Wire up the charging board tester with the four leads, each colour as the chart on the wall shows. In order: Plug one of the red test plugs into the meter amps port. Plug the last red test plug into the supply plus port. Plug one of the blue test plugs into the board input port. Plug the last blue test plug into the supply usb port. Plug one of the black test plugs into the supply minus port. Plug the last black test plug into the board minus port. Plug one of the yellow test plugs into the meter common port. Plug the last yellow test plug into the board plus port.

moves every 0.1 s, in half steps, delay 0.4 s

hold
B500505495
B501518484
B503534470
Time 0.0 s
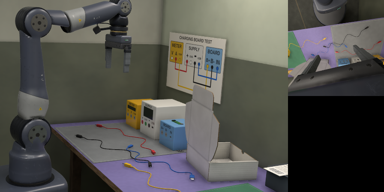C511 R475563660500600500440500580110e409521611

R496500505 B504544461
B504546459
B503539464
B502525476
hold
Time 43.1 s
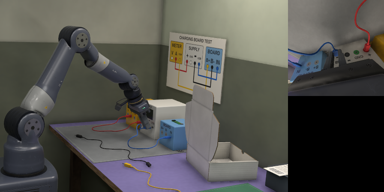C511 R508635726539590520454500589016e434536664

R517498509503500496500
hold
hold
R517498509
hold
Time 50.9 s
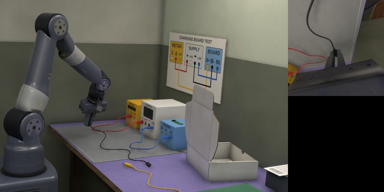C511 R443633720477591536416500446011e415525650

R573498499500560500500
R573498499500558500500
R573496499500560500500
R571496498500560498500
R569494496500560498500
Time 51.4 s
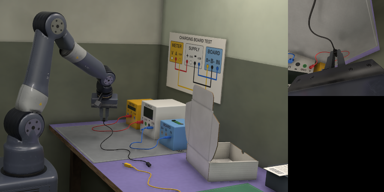C511 R462628721500591542400500500011e414524647

R569488496500558500500
R569486496502558500500
R563486497502556500500
R553490500500548500500
R538492502500536498500
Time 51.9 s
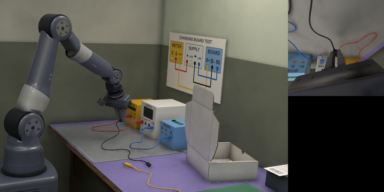C511 R483627721525591534419500558011e420527652

R522496503500522498500
R510498501500512500500
hold
R500498498
hold
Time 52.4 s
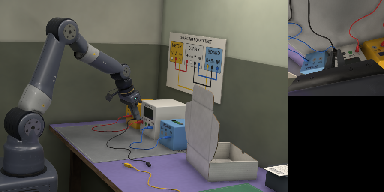C511 R497624721536591522449500586011e424529656

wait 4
R498508512
R496518528
R498530538
R502536539
R510538530
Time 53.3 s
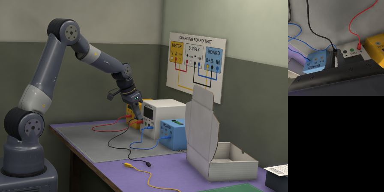C511 R499624721537591520453500588011e425530657

R517532519
R519520511
R519506509
R515500506
R515498506
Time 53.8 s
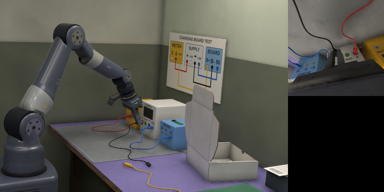C511 R500633731537591520453500588011e431536667

R515498506502502498500
R519498507503502496500
R523498509
R523496509
R521498509503500496500
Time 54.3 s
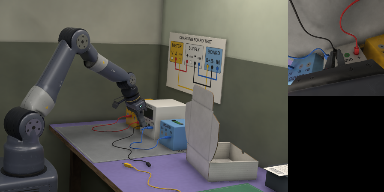C511 R505635733537591520453500588011e434539669

hold
hold
R515498506503500494500
hold
R508498501503500496500
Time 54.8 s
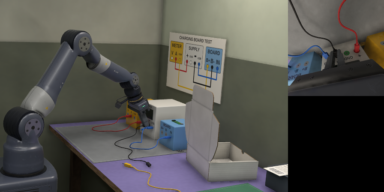C511 R507635735537591519454500589011e435540670

R498498498502500498500
R497498495500500500500
hold
hold
R499498496500500500510
hold
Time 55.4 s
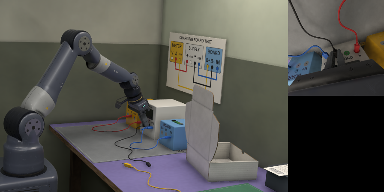C511 R507635735538590520454500589011e435540670

hold
hold
hold
hold
R493482493
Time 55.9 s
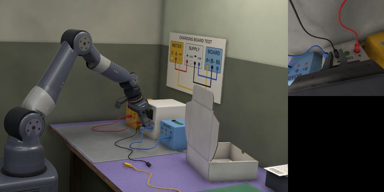C511 R507635734538591520454500589021e435540670

R486466484500504500500
R486460458500518500500
R490466430500532500511
R497478407500546500500
R503492397500554500500
R506498392500556500500
R506498392500558500500
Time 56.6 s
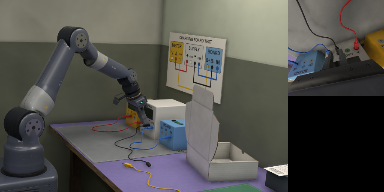C511 R505630730539591517459500591021e432536666

R506500392500558500500
R503500393500556500500
R503498393500556500500
R503500393498556500500
R501502393498558500500
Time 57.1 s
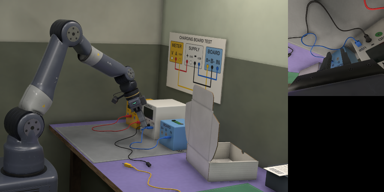C511 R506627700542591495513500599032e427530655

R501504393500558500500
R501510395500558500500
R501518397500558500500
R500526415500550500500
R502532434500544500500
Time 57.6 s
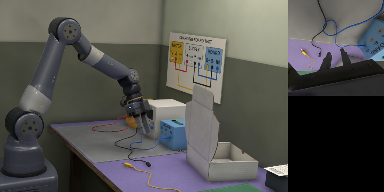C511 R506628674535591476558500582032e427528649

R502532458498532500500
R501524478498520500500
R499514490500510500500
R501504496500504500500
hold
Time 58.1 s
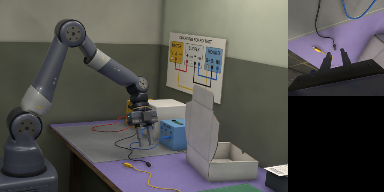C511 R507634649519591463590500544032e434530645

R500500500
hold
hold
hold
hold
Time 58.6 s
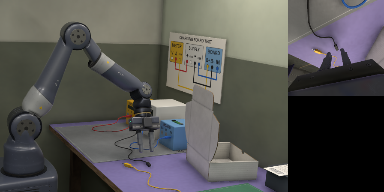C511 R507637646515591460594500534032e437532645

hold
R501512492500500500492
R504528486
R507538483
R507540481
R504534484
R503520490
R501510494
hold
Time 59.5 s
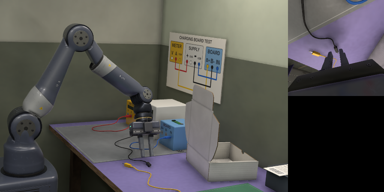C511 R508643644515590460594500534024e441534645

hold
R500498500500500500476
hold
hold
hold
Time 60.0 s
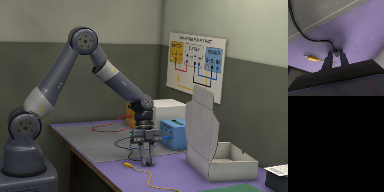C511 R509648641515591460594500534024e444536645

hold
hold
R498482500
R500462502502496500500
R502448514502480500500
R504446525500464500500
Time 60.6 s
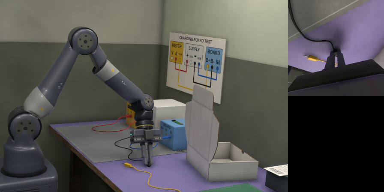C511 R509648642514590460594500534011e444536645

R505450533498452500500
R506456539500446500500
R506462543500444500500
R506466545500444500500
R507476550500444500500
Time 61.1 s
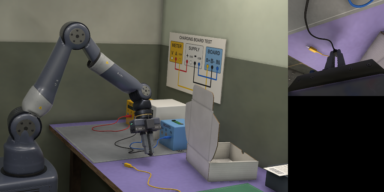C511 R510637646522591464586500552011e437531644

R508482556500444500500
R506490557500444500500
R505494559502442500500
R505496561502442500500
R504494559500444500500
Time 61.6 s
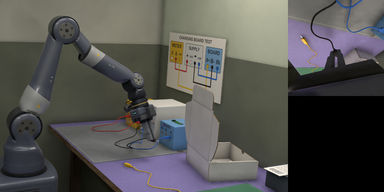C511 R512628660538591481543500590011e427527642

R504490559500444500500
R504486557500446500500
R507486551500448500500
R510490542500454500500
R510494526500468500500
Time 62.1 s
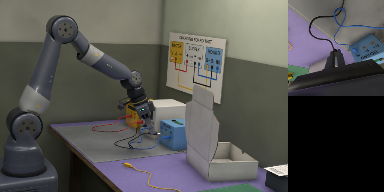C511 R514626677542591504490500599011e426527643

R508496513500480500500
R505498505502490500500
hold
R500498498500498500500
hold
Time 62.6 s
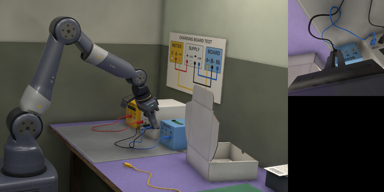C511 R516624687538591518457500590011e428528644

hold
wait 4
R498510514
R498520528
R500530538500500498500
R502536541
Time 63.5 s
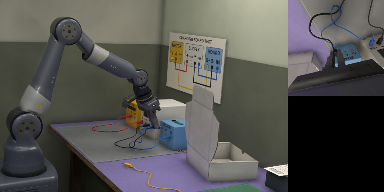C511 R517624687537591520453500588011e429528644

R510538532
R517534519
R521520511
R519506509
R515500506
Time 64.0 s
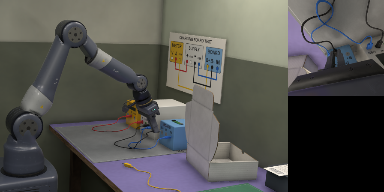C511 R517631696538590520454500589011e433531649

R513500506
R515500506
R519498509502500498500
R523500509503500496500
R523500509
